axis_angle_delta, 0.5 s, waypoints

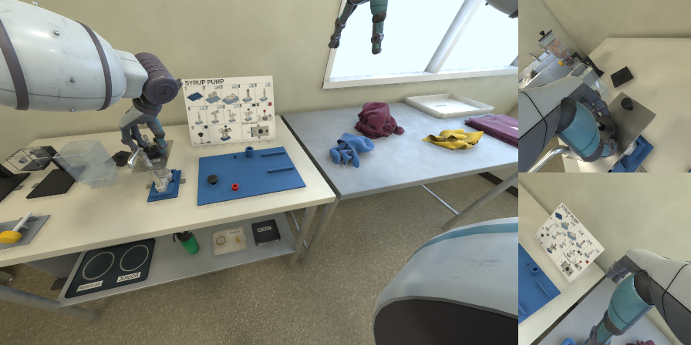R 600 -621 411, 0 0 -100, 100 0 0, 119, tips 21 -14 152, 30 130 154, 6 130 155. L 821 -1 141, -1 1 -100, -64 -77 0, 43, tips 23 -26 153, 34 -89 154, 9 -91 155. Base. Camera 220 -45 479, 62 -40 -68, -54 -84 0

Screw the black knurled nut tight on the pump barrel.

right position: 0.0 0.0 0.0; rotation: -0.80 0.58 -0.11 0.1; thumb: 0.0 0.0 0.0
left position: -0.1 0.2 0.1; rotation: -0.01 0.00 -1.00 48.4; gripper: 2.8; thumb: -0.1 -1.3 -0.2; index: -0.1 0.6 -0.1; middle: 0.0 0.7 -0.2
base: 0.0 0.0 0.0
